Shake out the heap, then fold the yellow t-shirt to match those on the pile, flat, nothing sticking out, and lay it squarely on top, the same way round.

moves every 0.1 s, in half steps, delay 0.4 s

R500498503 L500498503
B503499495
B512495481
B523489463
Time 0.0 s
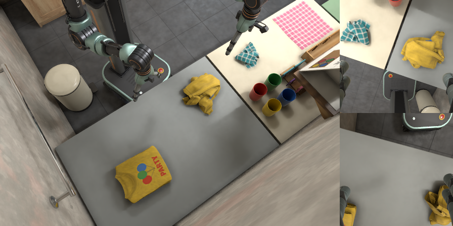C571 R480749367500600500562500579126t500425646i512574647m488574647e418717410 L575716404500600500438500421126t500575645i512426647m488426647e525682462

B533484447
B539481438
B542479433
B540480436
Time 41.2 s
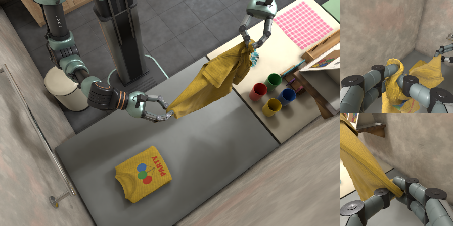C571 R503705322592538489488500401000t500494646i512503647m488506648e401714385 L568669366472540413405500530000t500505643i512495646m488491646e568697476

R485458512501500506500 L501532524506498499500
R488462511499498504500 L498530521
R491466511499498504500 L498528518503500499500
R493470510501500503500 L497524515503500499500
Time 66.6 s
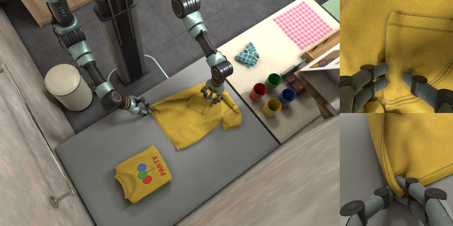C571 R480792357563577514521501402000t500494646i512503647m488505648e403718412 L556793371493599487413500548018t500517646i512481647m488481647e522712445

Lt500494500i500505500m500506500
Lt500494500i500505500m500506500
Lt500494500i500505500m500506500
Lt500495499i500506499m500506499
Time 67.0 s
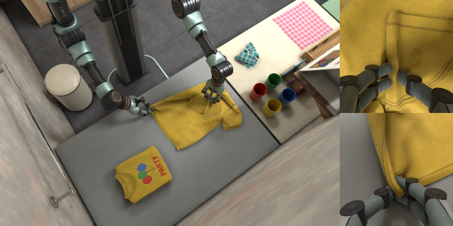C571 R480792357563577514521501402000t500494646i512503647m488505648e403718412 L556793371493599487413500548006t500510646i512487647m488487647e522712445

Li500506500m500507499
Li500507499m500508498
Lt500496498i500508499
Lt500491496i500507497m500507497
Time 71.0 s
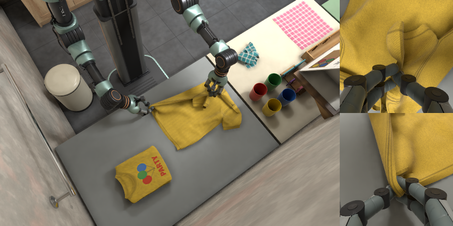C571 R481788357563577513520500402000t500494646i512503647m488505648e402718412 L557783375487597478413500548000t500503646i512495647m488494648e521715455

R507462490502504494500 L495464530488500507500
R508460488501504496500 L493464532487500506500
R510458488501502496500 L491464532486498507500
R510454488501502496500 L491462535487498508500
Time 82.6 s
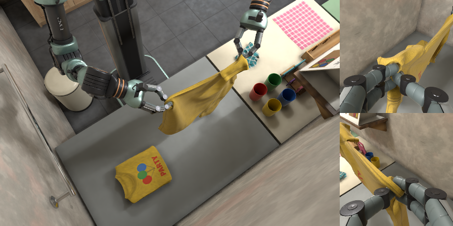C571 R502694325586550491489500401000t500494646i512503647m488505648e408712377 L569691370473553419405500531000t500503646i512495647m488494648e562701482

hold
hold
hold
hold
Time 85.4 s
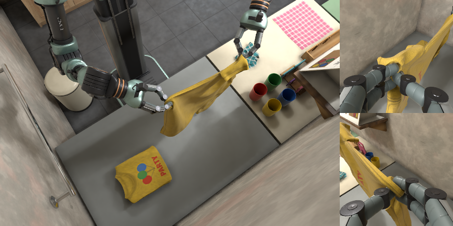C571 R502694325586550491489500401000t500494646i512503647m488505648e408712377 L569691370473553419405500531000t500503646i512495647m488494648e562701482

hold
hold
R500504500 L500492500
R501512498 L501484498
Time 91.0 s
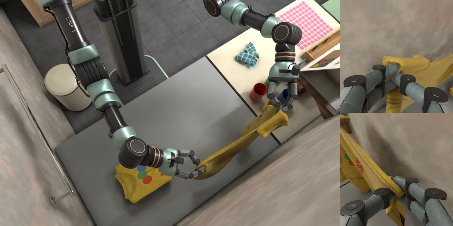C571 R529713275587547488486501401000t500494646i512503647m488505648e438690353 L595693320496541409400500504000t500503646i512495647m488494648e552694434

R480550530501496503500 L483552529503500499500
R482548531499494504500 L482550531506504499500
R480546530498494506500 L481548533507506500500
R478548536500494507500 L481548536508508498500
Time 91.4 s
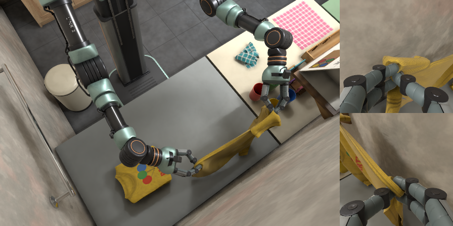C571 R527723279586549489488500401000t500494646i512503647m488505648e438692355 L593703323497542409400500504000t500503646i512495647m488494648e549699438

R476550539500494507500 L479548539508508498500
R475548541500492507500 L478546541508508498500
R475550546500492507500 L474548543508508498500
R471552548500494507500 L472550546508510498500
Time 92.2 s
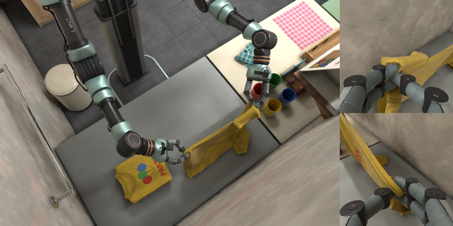C571 R518745293582557497497499400000t500494646i512503647m488505648e431702364 L585725338490551415401501512000t500503646i512495647m488494648e544708451

R468548556500494507500 L470546552508508498500
R467550557500492507500 L469548554508508498500
R468548556500492507500 L468548556508508498500
R466548554500494507500 L468546556508510498500
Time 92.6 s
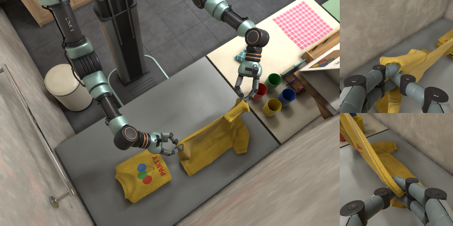C571 R512756304580560501501499400000t500494646i512503647m488505648e426708371 L579735348486557419402502518000t500503646i512495647m488494648e541711459

R468546556498494506500 L466546554508510498500
R469540554499492504500 L467542553507508497500
R468542556500492507500 L468546556508508498500
R469538551500494507500 L469544554508508498500
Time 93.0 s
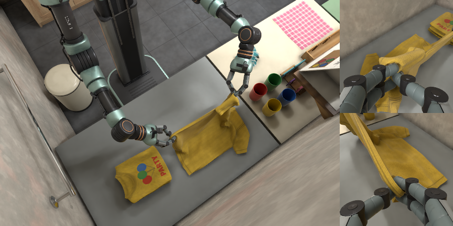C571 R505767315576564504506499400000t500494646i512503647m488505648e421712379 L573746359482561423403502524000t500503646i512495647m488494648e538714468

R470536549500494507500 L470544552508508498500
R471532548500492507500 L469542551508508498500
R472532546500492507500 L469540551508508498500
R474528543500494507500 L471540548508510498500
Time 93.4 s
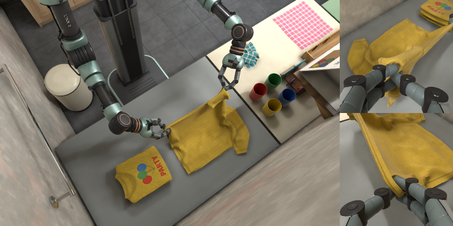C571 R499776326573568508511499401000t500494646i512503647m488505648e417715387 L566755370478566428405501530000t500502646i512495647m488494648e534716477

R477522538498494506500 L472538546508510498500
R479520536498492506500 L473538544508508498500
R481516533500492507500 L475536541508508498500
R480512530501494506500t500527483 L476536539508508498500
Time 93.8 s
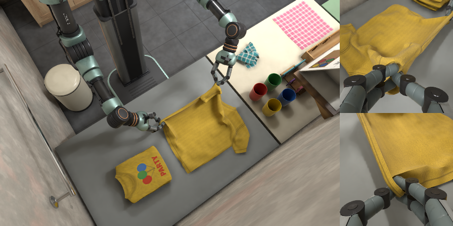C571 R494783336569571511516500401000t500494646i512503647m488505648e413717393 L560764380475570433406501535000t500502646i512495647m488494648e530716485

R482510527499494504500 L477532538508508496500
R483510525499494504500 L476532537508508496500
R486508524499494504500 L476530537508508496500
R483510525498494506500 L477532538508508496500
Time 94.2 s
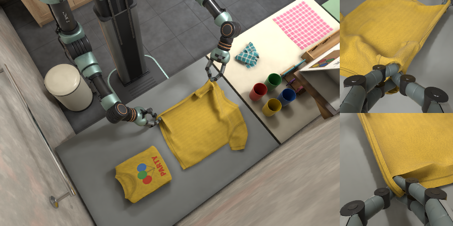C571 R489787343565575514521500402000t500494646i512503647m488505648e411718398 L555772389472574439409500541000t500502646i512495647m488494648e527716490

R485508523497494505500 L480530534508508496500t500473482
R487508523498494503500 L478528533508508496500
R488506521499494504500 L478528533507508497500
R488504518499494504500 L479526532507508497500
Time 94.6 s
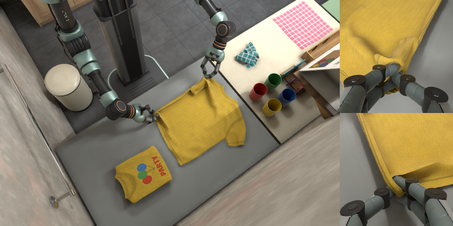C571 R486789348562577516525501403000t500494646i512503647m488505648e410718402 L550780397471578445411500546000t500502646i512495647m488494648e524716493

R487504516499494504500 L481528533508508496500
R489502517499496504500 L482526531508510496500
R490500515499496504500 L481524528508508496500
R493500510498496503500 L487514520
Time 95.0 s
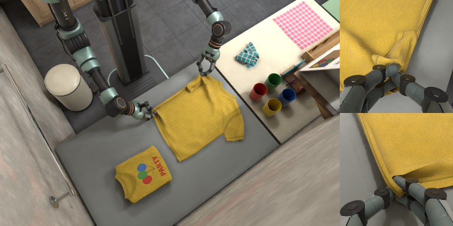C571 R484791352559579518529500404000t500494645i512503647m488505648e409718405 L546786404470581450414500551000t500502646i512495647m488494648e521716496

L494504508501502498500
hold
hold
hold
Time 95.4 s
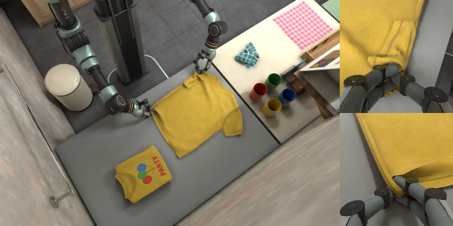C571 R482792355556581519532501405000t500494645i512503647m488505648e408719407 L543791410470585456417499556000t500502645i512495647m488494648e518716497

hold
hold
L500498500
R502498501
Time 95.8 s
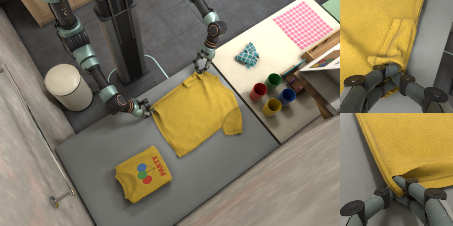C571 R481792355555581519532500405000t500494645i512503647m488505648e408719407 L543792410470585456417500556000t500502645i512495647m488494648e517716498

hold
R499498502 L499498502
hold
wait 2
R496500507 L494500508
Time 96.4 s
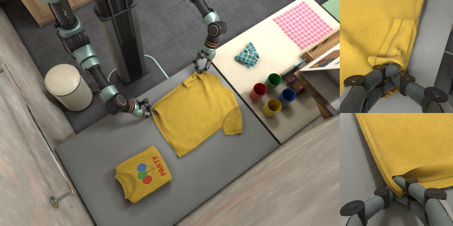C571 R482792355555581519532500405000t500494645i512503647m488505648e408719407 L543792410470585456417500556000t500502645i512495647m488494648e518716497

R491500513 L491500513
R488500518 L490500515
R488498518 L492500512t500474482i500521488m500523487
R489500517 L494500508t500486490i500510493m500512492
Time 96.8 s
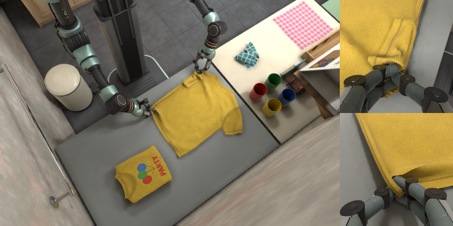C571 R482792355555581519532500405000t500494645i512503647m488505648e408719407 L543791410470585456417500556000t500502645i512495647m488494648e518716497

R489500517 Lt500510498i500490499m500492498
R489500517 Lt500527500i500480500m500478499
R489500517 Lt500529501i500476501m500476500
Lt500523502i500480501m500481501
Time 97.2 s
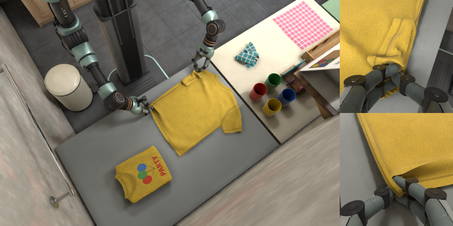C571 R480792359556581519532500405000t500494645i512503647m488505648e406718410 L541792412470585456417500556000t500502645i512495647m488494648e517715500

Lt500510500i500489500m500491500
Lt500503500m500497500
Li500499500
hold
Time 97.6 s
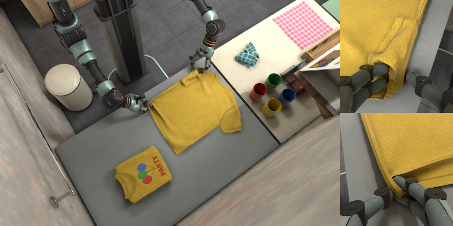C571 R478793362555581519532500405000t500494645i512503647m488505648e404718413 L541792413470585456417500556034t500526645i512477646m488475646e517715500

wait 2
L499496502
R499498502 L501488506
L505476511
L509460515
L511450519
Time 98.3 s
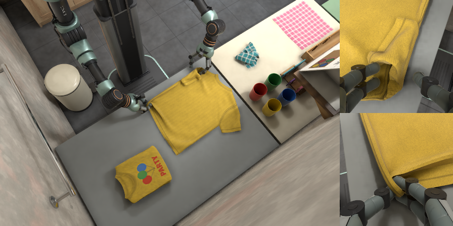C571 R478793362555581519532500405000t500494645i512503647m488505648e404718413 L541792412470585456417500556046t500532645i512469647m488469646e517715500

L509450518
L506456513
L502468504505508496500
L499476494511516491500
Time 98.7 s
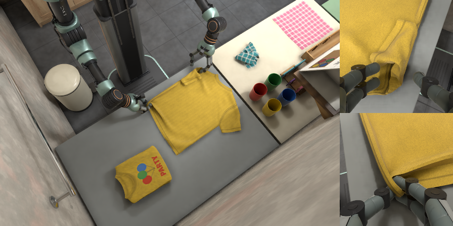C571 R478793362555581519532500405000t500494645i512503647m488505648e404718413 L542788414470585456417500556046t500532645i512469647m488469646e518714503

L494480484513520487500
L488484478514520486500
L487486472514520486500
L484488466516522487500
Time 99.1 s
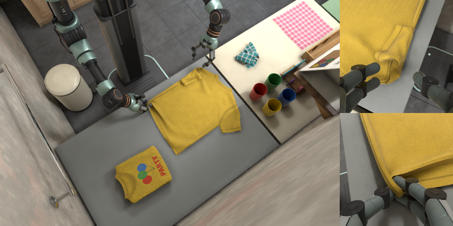C571 R478793362555581519532500405000t500494645i512503647m488505648e404718413 L544779417470586458418500558046t500532645i512469647m488469646e522711508

L482490459516522487500
L480492458513520487500
L484496473508512491500
L494498491504504498500
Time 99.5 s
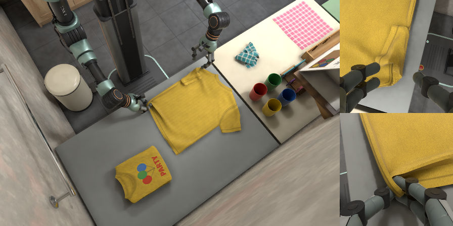C571 R478793362555581519532500405000t500494645i512503647m488505648e404718413 L542776413474592471427501569046t500532645i512469647m488469646e516716498

L499498502
hold
hold
hold
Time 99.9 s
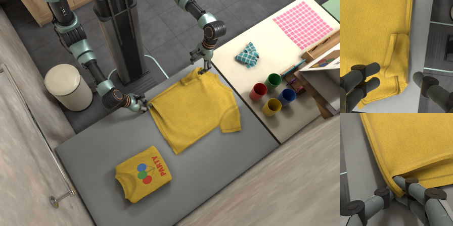C571 R478793362555581519532500405000t500494645i512503647m488505648e404718413 L539775405478596482437500578046t500532645i512469647m488469646e507718482

hold
L497516493502502497500t500498500i500502500m500501500
L498536489504506493500t500492499i500506499m500506499
L497542486506506492500t500498500i500502500m500502500
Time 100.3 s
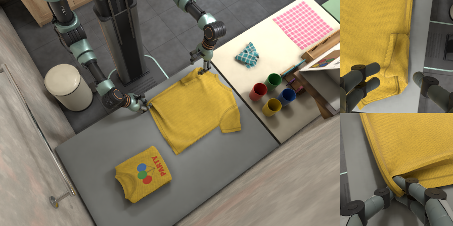C571 R478793362555581519532500405000t500494645i512503647m488505648e404718413 L539775405478596483437500578046t500532645i512469647m488469646e507718481

L497538486506506492500t500491498i500507499m500507499
L496534488506506492500t500502501i500499501m500499501
L497534491506506492500
L499528494506506492500t500504501
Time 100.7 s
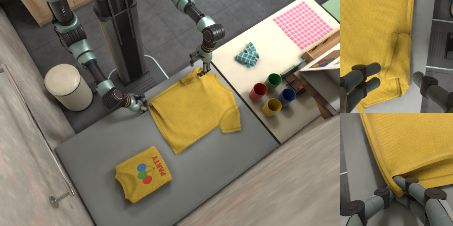C571 R478793362555581519532500405000t500494645i512503647m488505648e404718413 L539778404480597485439500579042t500530645i512471646m488471646e506718479

L499524497504506491500i500499500m500499500
L498522499
L497522501
L501516503500500500500
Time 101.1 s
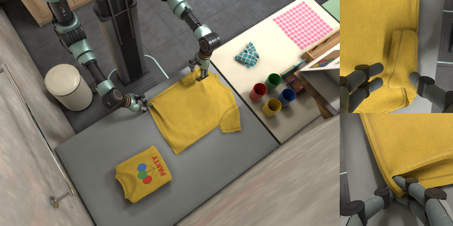C571 R478793362556581519532500405000t500494645i512503647m488505648e404718413 L539786401485598490442499581037t500527645i512473647m488473647e504718473

L501512503
hold
hold
hold
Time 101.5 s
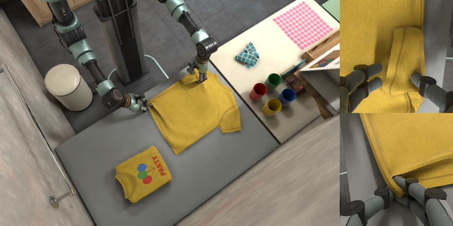C571 R478793362556581519532500405000t500494645i512503647m488505648e404718413 L539791401488599492444500583040t500529645i512473647m488472647e503718471

Lt500495500i500505500m500505500
hold
Lt500495500i500505500m500505500
Lt500495500i500506500m500505500
Lt500495500i500505500m500505500
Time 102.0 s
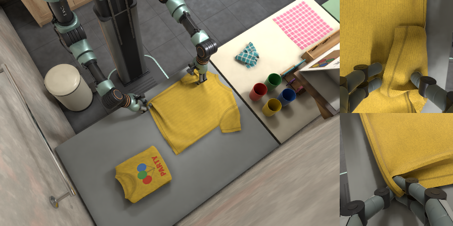C571 R478793362556581519532500405000t500494645i512503647m488505648e404718413 L539793401488599492444500583039t500529645i512473647m488472647e503718471

Lt500495500i500506500m500505500
Lt500495500i500506500m500505500
Lt500495500i500506500m500505500
Lt500495500i500506500m500505500
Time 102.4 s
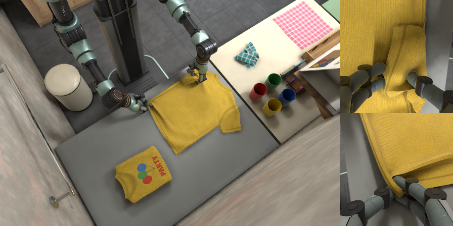C571 R478793362556581519532500405000t500494645i512503647m488505648e404718413 L539793401488599492444500583028t500523645i512478647m488478647e503718471

Lt500495500i500506500m500505500
Lt500495500i500506500m500505500
Lt500495500i500506500m500506500
Lt500495500i500506500m500506500
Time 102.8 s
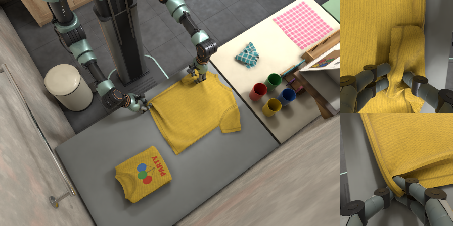C571 R478793362556581519532500405000t500494645i512503647m488505648e404718413 L539793401488599492444500583016t500517645i512485647m488483647e503718471

Lt500494500i500506500m500506500
Lt500494499i500507499m500507499
Lt500493499m500507499
Lt500498499m500508499
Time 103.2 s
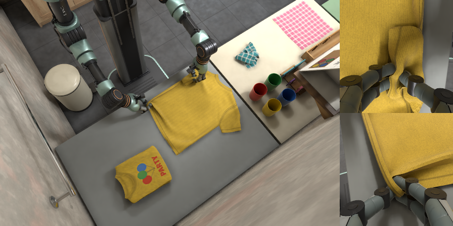C571 R478793362556581519532500405000t500494645i512503647m488505648e404718413 L539793401488599492444500583005t500512646i512491647m488488647e503718471

Lt500496498m500504498
Lt500485493i500513494m500512494
Lt500475487i500519490m500519490
Lt500469481i500524486m500523487
Lt500470482
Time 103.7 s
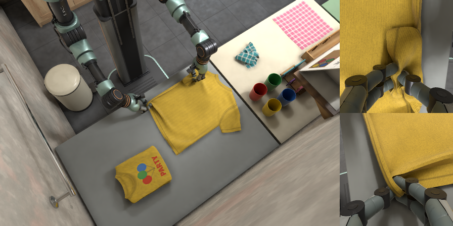C571 R478793362556581519532500405000t500494645i512503647m488505648e404718413 L539793401488599492444500583000t500511647i512495648m488493649e503718471

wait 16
R499492502 L502486501498500503500
R499486502 L504474501496500507500
R499482502 L506468499494500508500
R500482500 L507470497494500508500
R498484499 L505472496494500508500
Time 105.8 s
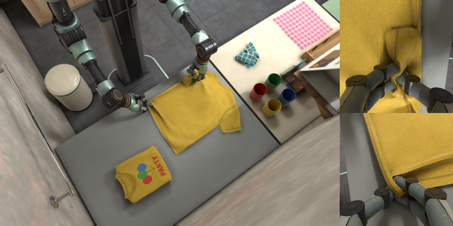C571 R478793362556581519532500405000t500494645i512503647m488505648e404718413 L539793401488599492444500583000t500509646i512496648m488495647e503718471

R499484497 L507474493494500508500
R501484496500498500500 L509476489494500508500
R504484493499496502500 L512480486494500508500
R507484490499494502500 L512482482494500508500
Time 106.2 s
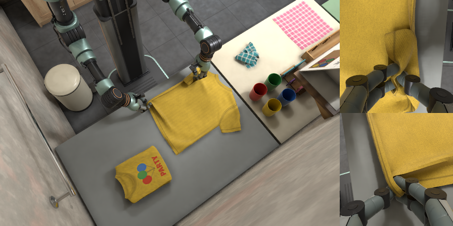C571 R478789362556581519532500405000t500494645i512503647m488505648e403718414 L540787400482598488444500583000t500509646i512496648m488495647e506718472

R509484487499494502500 L517482475494500508500
R509486482499494502500 L517482471494500508500
R510488481501494503500 L518484469494500508500
R512488479499492502500 L517488471493500507500
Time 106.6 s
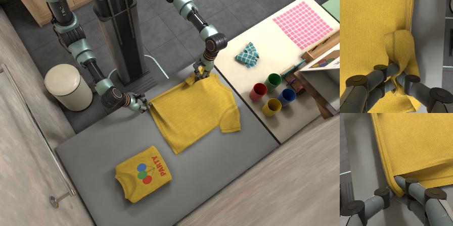C571 R478786360555581520534500406000t500494645i512503647m488505648e403718413 L542783397477596485444500583000t500509646i512496648m488495647e510719472

R509492482498492503500 L518492473493500507500
R509496482498494503500 L517498475496500507500
R511500483499494502500 L515502477497500505500
R512502482499494502500 L514508476
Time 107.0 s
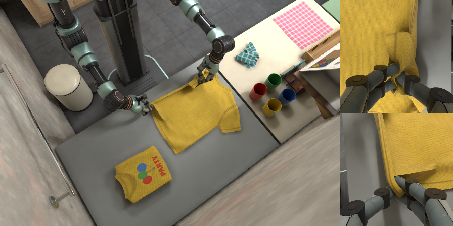C571 R480784356552582522538500407000t500494645i512503647m488505648e406718409 L545779391471594481444499583000t500509646i512496648m488495647e517718468

R513504480499494502500 L514512476496500502500
R512506482499494502500 L511514476497500505500
R512506482499494502500 L512514479497500505500
R509506482498494503500 L513514480496500502500
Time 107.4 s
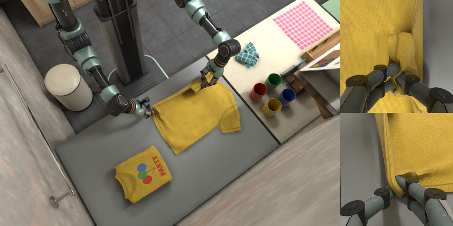C571 R483784353550583524543500410000t500494645i512503647m488505648e410719404 L549780385467592478444500583000t500509646i512496648m488495647e523717464

R508508484498494503500 L512516482496500502500
R509510487499494502500 L510516485498500503500
R508510488500496500500 L510514485498500503500
R505512489500496500500 L509516487
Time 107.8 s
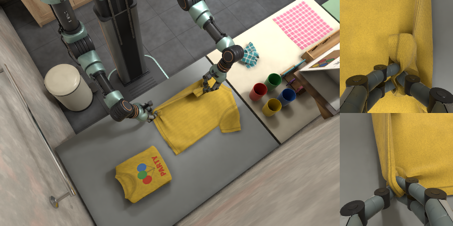C571 R485785348548584525546500411000t500494645i512503647m488505648e414718399 L551783380464590477444499583000t500509646i512496648m488495647e527716459

R505514489500496500500 L508516488497500501500
R504516491500496500500 L507516490498498503500
R506514492500496500500 L506516492
R502510497500496500500 L503510495499500502500
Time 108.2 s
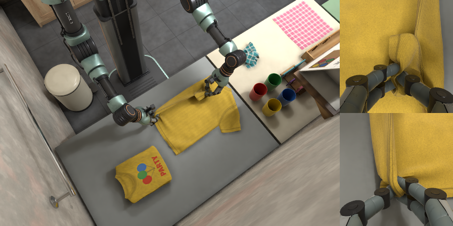C571 R487788345546585527550500413000t500494645i512503647m488505648e418717395 L554786376462589475444500583000t500509646i512496648m488495647e531714454

hold
hold
hold
hold
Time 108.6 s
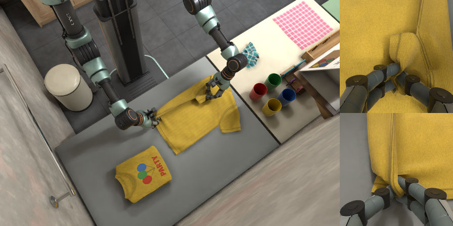C571 R488791343545585528552501415000t500494645i512503647m488505648e421716391 L555790374461588474444499583000t500509646i512496648m488495647e534712451

hold
hold
R499500494 L502502501
R498502492 L502506501
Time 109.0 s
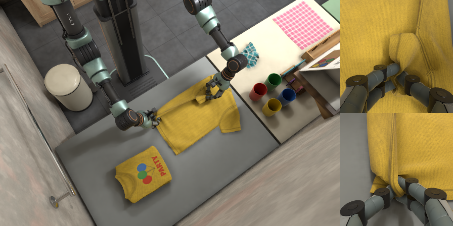C571 R488791343545585528553500415000t500494645i512503647m488505648e421716390 L555790374461588474444500583000t500509646i512496648m488495647e534711450

R498502492 L502506501
R499500494i500478487m500476486 L502504501t500472483i500523487
Rt500517489i500487492m500485491 Lt500481488i500514491m500513492
R498498499t500498497i500505498m500503497 Lt500499496i500496497m500496498
Rt500484500i500517499m500515499 Lt500513499i500484499m500485500
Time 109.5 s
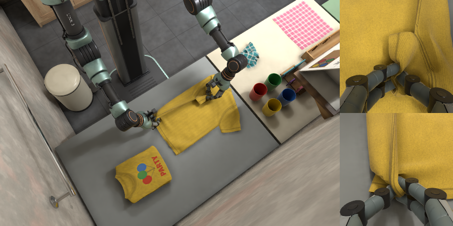C571 R488792342545585528553501415000t500494645i512503647m488505648e421716389 L555791374461588474444500583000t500509646i512496648m488495647e535711450

Rt500482501i500520500m500517499 Lt500516500i500481500m500483500
Rt500484502i500517501m500515501 Lt500516501i500483501m500485501
Rt500493501i500508501m500507501 Lt500506501i500492501m500493501
Rt500499500i500502500m500502500 Li500498500m500498500
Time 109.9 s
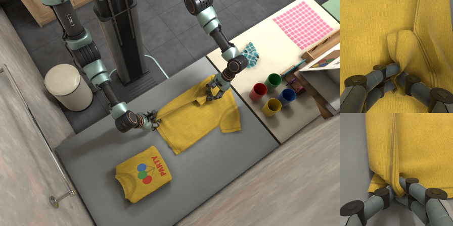C571 R488792341545585528553501415000t500494644i512504646m488506647e422716388 L556792374461588474444500583000t500509645i512495646m488494646e535711449

Ri500499500
Lt500496499i500504499m500504499
Lt500492498i500507499m500506499
Lm500506499
